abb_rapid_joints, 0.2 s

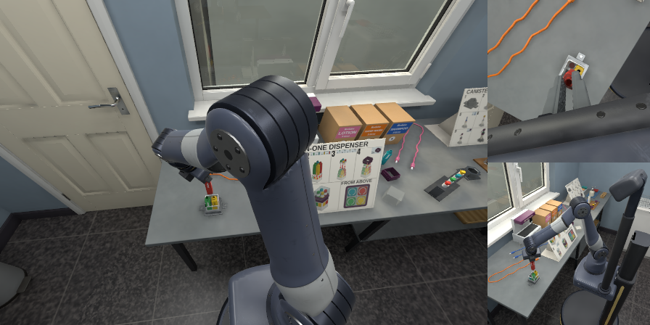R joints -41 32 89 -24 60 99, 446 232 221, 24 -26 -94, -72 -69 0, 12. Torso joints 531. Base. Head -6 49. Camera 19 147 774, 66 -7 -75, -10 -99 0
MoveAbsJ [-41.0,32.0,89.3,-24.1,60.0,99.5], vmax, fine, tool0;
g_MoveTo 12.4;
Set_torso [530.9];
Set_base [0.0,0.0,0.0];
Set_head [-5.8,48.7];

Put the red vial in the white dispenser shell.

MoveAbsJ [-41.5,32.9,90.0,-24.2,57.8,99.5], vmax, fine, tool0;
g_MoveTo 0.4;
Set_base [0.1,0.0,0.0];
